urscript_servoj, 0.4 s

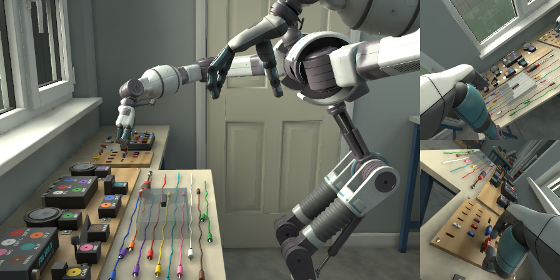R joints 112 42 -92 88 109 -49 -55, 799 -95 45, 14 2 -99, 5 100 3, 10, tips 24 36 133, 26 78 135, 9 55 88. L joints 102 131 -53 128 112 -63 3, 362 582 369, 0 0 -100, -100 0 0, 119, tips 22 14 152, 30 -130 154, 6 -130 154. Torso joints 387. Base. Camera 445 1503 487, 0 -97 -25, -100 0 0
servoj([1.9616, 0.7376, -1.6130, 1.5347, 1.9073, -0.8624, -0.9549]) # right
rq_move(233) # right
set_thumb([0.024, 0.036, 0.133]) # right
set_index([0.026, 0.078, 0.135]) # right
set_middle([0.009, 0.055, 0.088]) # right
servoj([1.7784, 2.2846, -0.9249, 2.2271, 1.9579, -1.0949, 0.0488]) # left
rq_move(0) # left
set_thumb([0.022, 0.014, 0.152]) # left
set_index([0.030, -0.130, 0.154]) # left
set_middle([0.006, -0.130, 0.154]) # left
set_torso([0.387])
set_base([0.000, 0.000, 0.0000])

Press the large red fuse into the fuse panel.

servoj([2.0007, 0.7907, -1.5789, 1.5693, 1.9319, -0.9278, -0.9505]) # right
rq_move(255) # right
set_thumb([0.025, 0.042, 0.131]) # right
set_index([0.027, 0.072, 0.133]) # right
set_middle([0.009, 0.055, 0.085]) # right
servoj([1.7785, 2.2853, -0.9228, 2.2283, 1.9582, -1.0955, 0.0502]) # left
set_base([0.000, 0.000, 0.0001])
